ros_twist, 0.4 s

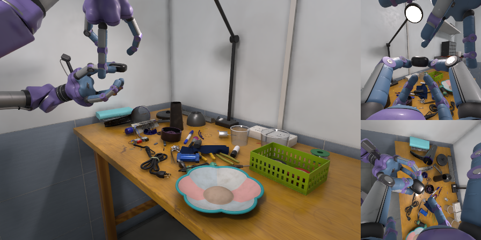R 784 -51 357, 46 35 -81, 47 -87 -11, 63, tips 0 -41 179, 146 0 157, 0 42 179, -138 0 165. L 793 -32 265, 46 -84 27, -72 -18 66, 40, tips 0 36 178, 39 -5 178, 0 -24 173, -23 0 173. Camera 242 -645 351, 80 52 -29, 54 -84 -2

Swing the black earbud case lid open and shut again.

right_twist: {linear: {x: -0.001, y: 0.000, z: -0.012}, angular: {x: 0.00, y: 0.00, z: 0.00}}
right_gripper: {position: 0.064}
right_thumb: {thumb_x: 0.000, thumb_y: 0.000, thumb_z: 0.000}
right_index: {index_x: 0.000, index_y: 0.000, index_z: 0.000}
right_middle: {middle_x: 0.000, middle_y: 0.000, middle_z: 0.000}
right_ring: {ring_x: 0.000, ring_y: 0.000, ring_z: 0.000}
left_twist: {linear: {x: 0.000, y: 0.000, z: 0.000}, angular: {x: 0.00, y: 0.00, z: 0.00}}
left_gripper: {position: 0.025}
left_thumb: {thumb_x: 0.000, thumb_y: -0.003, thumb_z: 0.000}
left_index: {index_x: 0.000, index_y: 0.000, index_z: 0.000}
left_middle: {middle_x: 0.000, middle_y: 0.000, middle_z: 0.000}
left_ring: {ring_x: 0.000, ring_y: 0.000, ring_z: 0.000}
